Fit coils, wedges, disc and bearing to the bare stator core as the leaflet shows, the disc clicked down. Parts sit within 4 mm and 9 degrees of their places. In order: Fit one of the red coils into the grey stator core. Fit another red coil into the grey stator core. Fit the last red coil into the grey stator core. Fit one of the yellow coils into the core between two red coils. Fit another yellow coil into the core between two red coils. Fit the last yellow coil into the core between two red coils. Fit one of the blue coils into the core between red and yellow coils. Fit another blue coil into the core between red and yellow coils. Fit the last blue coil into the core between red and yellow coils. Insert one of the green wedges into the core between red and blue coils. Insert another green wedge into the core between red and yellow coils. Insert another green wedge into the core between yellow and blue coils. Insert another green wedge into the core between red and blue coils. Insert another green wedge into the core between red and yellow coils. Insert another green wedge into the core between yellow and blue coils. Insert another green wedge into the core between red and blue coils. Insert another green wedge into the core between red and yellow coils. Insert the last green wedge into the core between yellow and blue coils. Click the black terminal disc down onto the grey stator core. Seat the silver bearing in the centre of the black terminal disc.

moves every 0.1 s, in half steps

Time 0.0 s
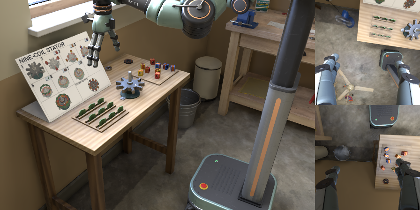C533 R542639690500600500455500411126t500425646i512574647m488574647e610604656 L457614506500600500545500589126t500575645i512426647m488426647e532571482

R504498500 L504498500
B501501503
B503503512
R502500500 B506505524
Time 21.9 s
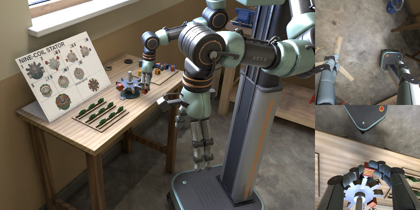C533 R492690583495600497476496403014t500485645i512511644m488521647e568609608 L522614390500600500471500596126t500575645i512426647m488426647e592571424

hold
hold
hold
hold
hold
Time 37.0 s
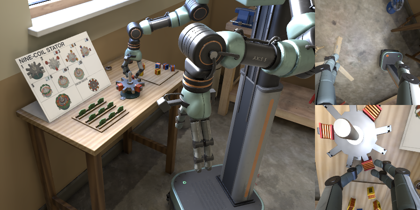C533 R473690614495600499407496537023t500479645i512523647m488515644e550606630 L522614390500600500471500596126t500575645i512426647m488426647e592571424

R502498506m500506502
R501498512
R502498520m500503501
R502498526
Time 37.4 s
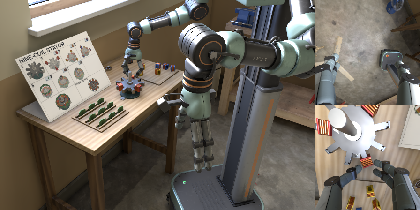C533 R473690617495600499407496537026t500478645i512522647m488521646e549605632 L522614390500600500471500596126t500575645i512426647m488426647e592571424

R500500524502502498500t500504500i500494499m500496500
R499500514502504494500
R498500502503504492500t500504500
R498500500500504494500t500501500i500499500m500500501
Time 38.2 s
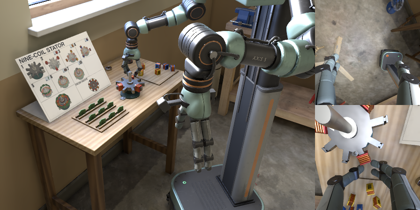C533 R472690618500600500408500539015t500484645i512515646m488515646e546605631 L522614390500600500471500596126t500575645i512426647m488426647e592571424

R501498482t500508497i500494498m500494498
R501500486t500508497i500494498m500494498
R501500492t500497501i500502501m500502501
Rt500494503
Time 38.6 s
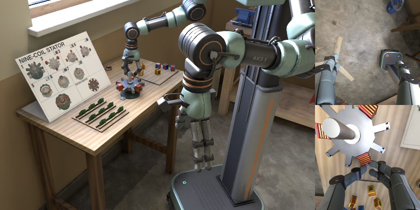C533 R472690615500600501408500539006t500488643i512512645m488512645e546605629 L522614390500600500471500596126t500575645i512426647m488426647e592571424

Rt500493503i500504502
Rt500494503i500503502
hold
R502498502t500497501i500499500
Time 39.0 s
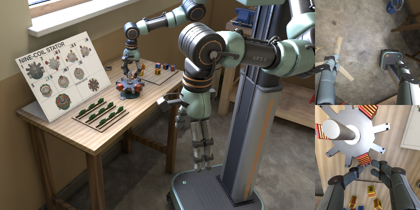C533 R472690615500600500408500539016t500482646i512516647m488515646e546605629 L522614390500600500471500596126t500575645i512426647m488426647e592571424

R502498506i500499499
R505498516500502500500t500491499i500507499m500508500
R510498531500504500500i500509500m500509501
R521500560500506500500t500494499i500508500m500508500
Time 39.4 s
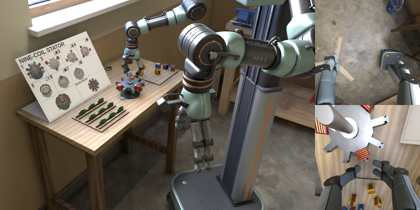C533 R473690619500600500409500541030t500474646i512522647m488521647e547605631 L522614390500600500471500596126t500575645i512426647m488426647e592571424

R533500591500508500500t500499499
R539500611500508502500m500502500
R539500613498508502500t500501500
R533500593498508500500
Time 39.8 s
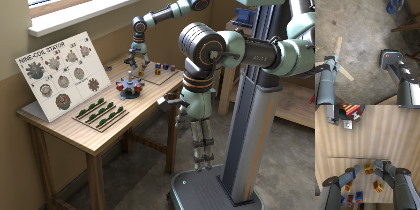C533 R481690641500600500411500546032t500475645i512524647m488524647e552598647 L522614390500600500471500596126t500575645i512426647m488426647e592571424

R521500560500506500500
R510500527
hold
R502498502
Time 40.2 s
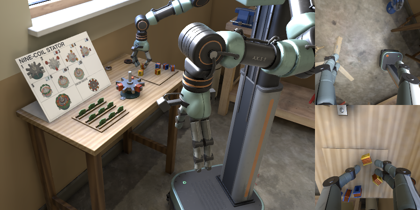C533 R483690646500600500412500548032t500475646i512524647m488524647e553595652 L522614390500600500471500596126t500575645i512426647m488426647e592571424

hold
hold
R502498502
hold
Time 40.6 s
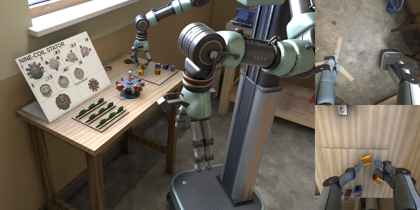C533 R483690646500600500412500548032t500475646i512524647m488524647e553595653 L522614390500600500471500596126t500575645i512426647m488426647e592571424

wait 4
R502500500
hold
hold
hold
R502504500
R502512500
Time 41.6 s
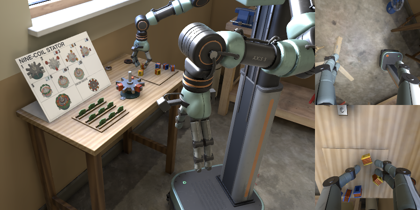C533 R483691646500600500412500548032t500475646i512524647m488524647e553595652 L522614390500600500471500596126t500575645i512426647m488426647e592571424

R502526498
R502534498500502500500t500504500i500496500m500496500
R502528498t500505500i500495500m500495500
R500514502t500505500i500495500m500495500
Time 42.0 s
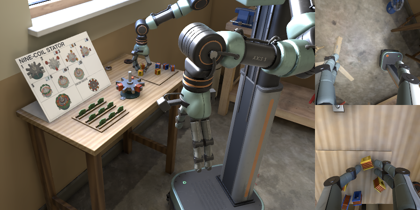C533 R483697645500600500413500549027t500478646i512521647m488521647e551598648 L522614390500600500471500596126t500575645i512426647m488426647e592571424

R502504502t500505500i500495500m500495500
Rt500505500i500495500m500495500
Rt500502500i500499500m500499500
R500498500500498500500t500504498i500496498m500498499
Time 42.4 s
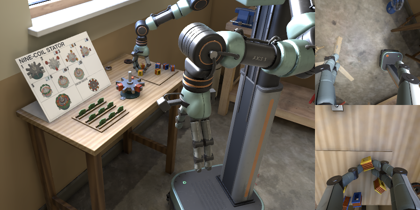C533 R483697645500600500413500549020t500481646i512519647m488516647e551598648 L522614390500600500471500596126t500575645i512426647m488426647e592571424

R494490494500494500500t500507497i500493497m500496498
R485480483500486500500t500509496i500492497m500495498
R461464459498464502500t500509497i500490497m500495498
R437458433498442504500m500497499
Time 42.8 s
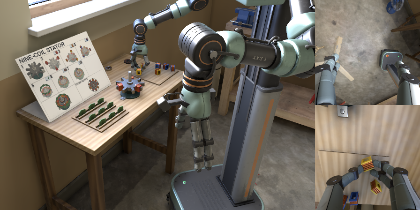C533 R480695643500600500409500542016t500483645i512520647m488513645e550598647 L522614390500600500471500596126t500575645i512426647m488426647e592571424

R420468415498428504500t500507498
R415486409498424504500
R420496415498428504500
R432498426498438504500
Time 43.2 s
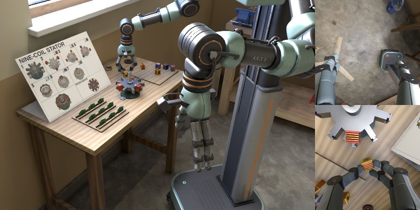C533 R462690624497600497401497486015t500483645i512520647m488511644e537602632 L522614390500600500471500596126t500575645i512426647m488426647e592571424

R460498453498460502500
R484498475498480502500
R503498490500492500500
R506498494
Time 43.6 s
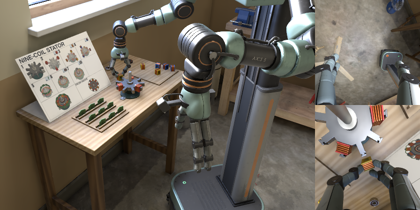C533 R456690616497600496406496467015t500483645i512520647m488511644e532602626 L522614390500600500471500596126t500575645i512426647m488426647e592571424

R506498496
R504500498
hold
hold
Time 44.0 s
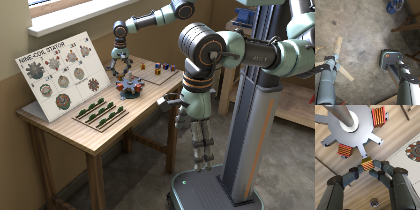C533 R457690615497600496406496467015t500483645i512520647m488511644e532603626 L522614390500600500471500596126t500575645i512426647m488426647e592571424

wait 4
R502498502i500488496m500499500
hold
hold
hold
R504498498
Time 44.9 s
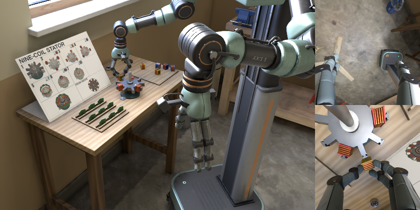C533 R457690616497600496406496467015t500483645i512520647m488510644e533603626 L522614390500600500471500596126t500575645i512426647m488426647e592571424

R506498494
R509498493
R509498493
R509498493500502500500
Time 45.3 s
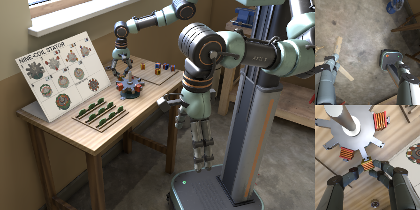C533 R458690614497600496406496467015t500483645i512520647m488510644e534603626 L522614390500600500471500596126t500575645i512426647m488426647e592571424

R509498491
R509500491
R509500493
R509498493
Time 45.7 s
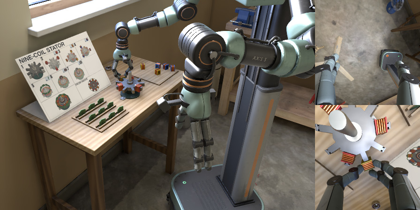C533 R460690612497600496405496468015t500483645i512520647m488510644e535604625 L522614390500600500471500596126t500575645i512426647m488426647e592571424

R509498493
hold
R504498498
hold
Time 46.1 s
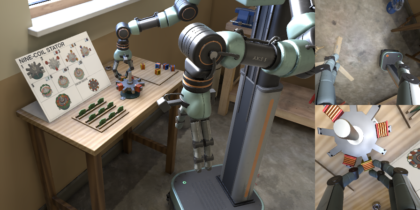C533 R461690611497600496405496468015t500483645i512520647m488510644e536604624 L522614390500600500471500596126t500575645i512426647m488426647e592571424

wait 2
Rt500503499i500494498
Rt500499500i500499500
Rt500498500i500502500m500502500
Rt500497500i500503500m500503500
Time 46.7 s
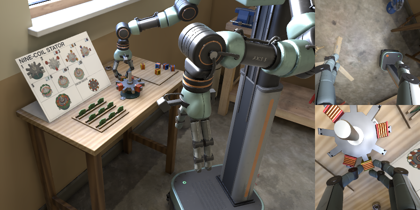C533 R461690611497600496405496468017t500481645i512521647m488510644e536604624 L522614390500600500471500596126t500575645i512426647m488426647e592571424

Rt500497500i500503500m500504500
hold
R502500502i500499500m500506501
Rt500499500
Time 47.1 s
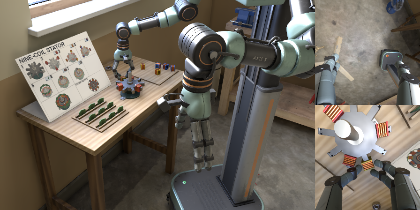C533 R461690611497600496405496468023t500479645i512523647m488514644e536604624 L522614390500600500471500596126t500575645i512426647m488426647e592571424

R500500504
R495498510
R491498517
R486498521
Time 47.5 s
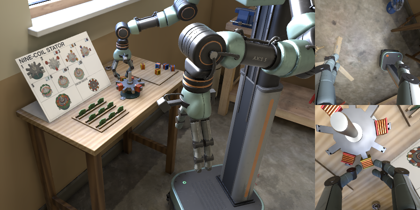C533 R459690612497600496405496468025t500478645i512522647m488518645e535604625 L522614390500600500471500596126t500575645i512426647m488426647e592571424

R489498517500502500500t500505500i500494499m500498501
R491498507504504498500
R496500502506506496500m500498501
Rt500501500i500499500m500501501
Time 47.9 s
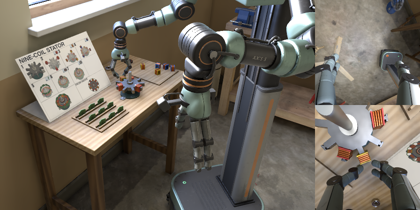C533 R457690614499600498405498470017t500482645i512517646m488516646e532603624 L522614390500600500471500596126t500575645i512426647m488426647e592571424

R502498498502502498500t500504498i500497499m500498499
R504498496t500501500i500499500m500499500
R507498493t500504499i500497499m500497499
R513500487t500506498i500496499m500495499
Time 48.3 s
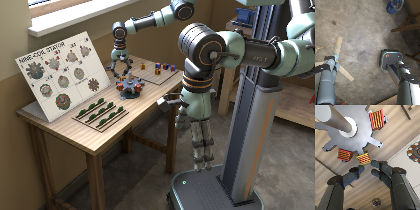C533 R458690613500600500404499471014t500485645i512515646m488515646e532603623 L522614390500600500471500596126t500575645i512426647m488426647e592571424

R515500485i500496499
R511498489t500502500i500498500m500498500
R506498494t500499501
Rt500494503i500502502m500503502
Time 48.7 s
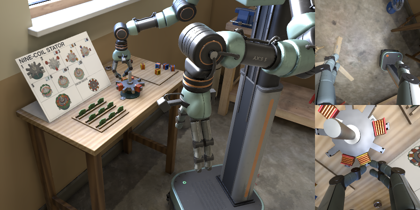C533 R459690611499600500404499471006t500489644i512513646m488512645e534604622 L522614390500600500471500596126t500575645i512426647m488426647e592571424

Rt500493502i500503501m500503501
Rt500493503i500503501
Rt500494502i500501500
R502498500
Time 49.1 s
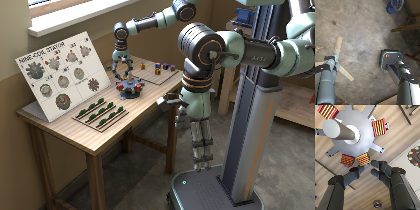C533 R459690611499600500404499471014t500484646i512515647m488515646e534604622 L522614390500600500471500596126t500575645i512426647m488426647e592571424

R502498502
R500498504
R501498514500498500500t500492500i500505500m500506500
R501498536500492500500t500489499i500509500m500509500
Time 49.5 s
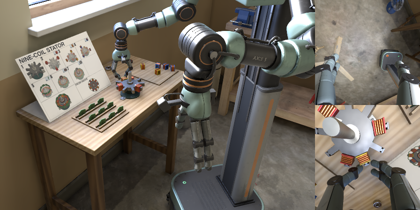C533 R459690611500600499404499471017t500481647i512515647m488515646e534604623 L522614390500600500471500596126t500575645i512426647m488426647e592571424

R515500559500484500500t500494499i500508500
R548500576500474500500t500499499
R580498583500464500500
R602498578500456500500
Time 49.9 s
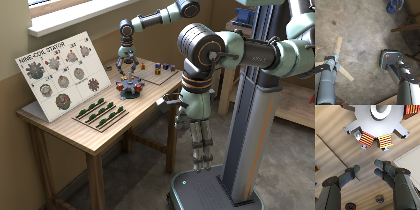C533 R468690625500600500411500454032t500474646i512524647m488524646e542603635 L521614390500600500471500596126t500575645i512426647m488426647e592571424

R615498573500454500500
R619500566500454500500
R619500562500454500500
R612500555500458500500
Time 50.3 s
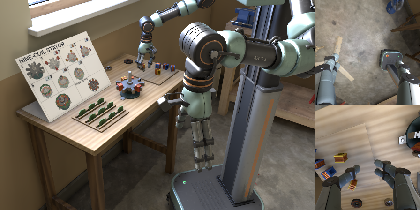C533 R489690638499600500428500430032t500475645i512524647m488524646e561595653 L522614390500600500471500596126t500575645i512426647m488426647e592571424

R599500548500464498500
R572502534498474498500
R542502521498484500500
R517500509500494500500
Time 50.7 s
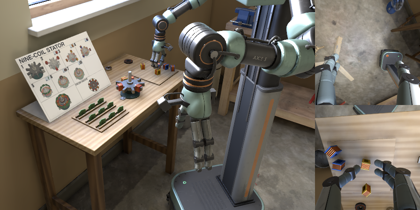C533 R507690647500600500447499415032t500475645i512524647m488524646e570586663 L522614390500600500471500596126t500575645i512426647m488426647e592571424

hold
R500500500
hold
hold
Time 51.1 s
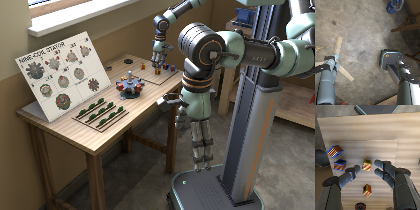C533 R508690647500600500447500415032t500475645i512524647m488524646e570585663 L522614390500600500471500596126t500575645i512426647m488426647e592571424

R502504502
R502514502
R502526502
R502534502500498500500t500504500i500495500m500496500
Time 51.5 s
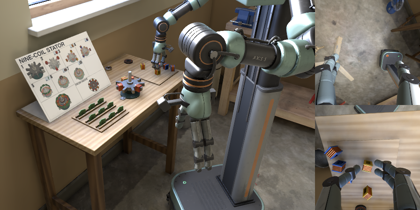C533 R508692647500600500447500415032t500475645i512524647m488524646e570587661 L522614390500600500471500596126t500575645i512426647m488426647e592571424

R500528500t500510500m500495500
R500514500t500505500i500495500
R502504502t500505500i500494500m500495500
Rt500501500i500499500m500499500
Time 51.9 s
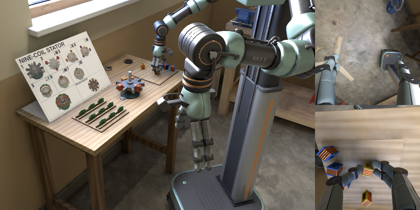C533 R507697647500600500448500415021t500481646i512518647m488520647e570590657 L522614390500600500471500596126t500575645i512426647m488426647e592571424

Rt500505499i500498499m500497499
R502498500t500508497i500496498m500495498
R499490492500494500500t500509496i500494497m500492497
R496480478500484502500t500508497
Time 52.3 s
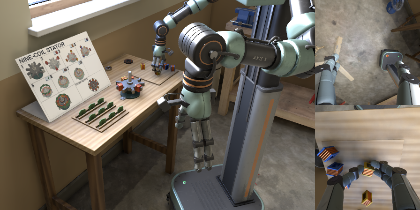C533 R508697647500600500449500414017t500484645i512514645m488521647e570590658 L522614390500600500471500596126t500575645i512426647m488426647e592571424

R488466443500464502500i500497499m500490497
R481460408498444502500
R473470384498428504500
R472486373498422504500
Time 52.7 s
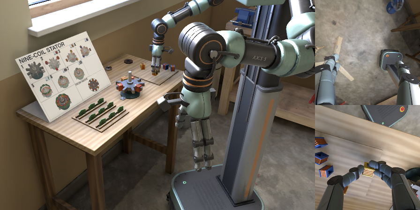C533 R504690630498600499483499401015t500484645i512511644m488521647e572595651 L522614390500600500471500596126t500575645i512426647m488426647e592571424

R472496371496420504500
R472496377496422504500
R480498404498438502500
R485498431498456502500
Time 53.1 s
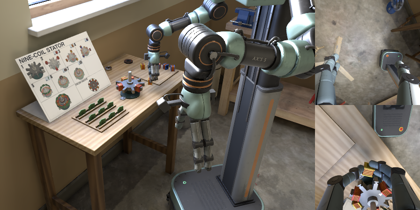C533 R498689605497600496535497406015t500484645i512511644m488521647e571605630 L522614390500600500471500596126t500575645i512426647m488426647e592571424

R491500467498476500500
R491500489
R492500501
R492498501
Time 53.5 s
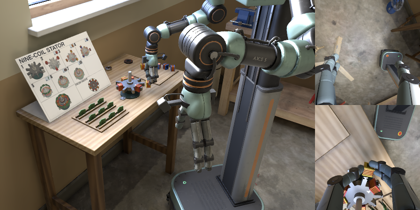C533 R496690600498600495545496411015t500484645i512511644m488521647e569607625 L522614390500600500471500596126t500575645i512426647m488426647e592571424

hold
hold
R502500502
hold
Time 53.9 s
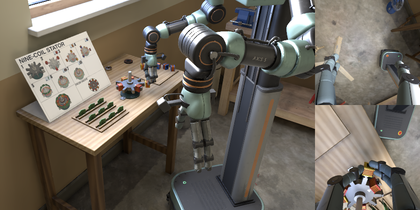C533 R495690600498600495545496411015t500484645i512511644m488521647e569607625 L522614390500600500471500596126t500575645i512426647m488426647e592571424

hold
hold
R500498502
R496498502
R494498500500498500500
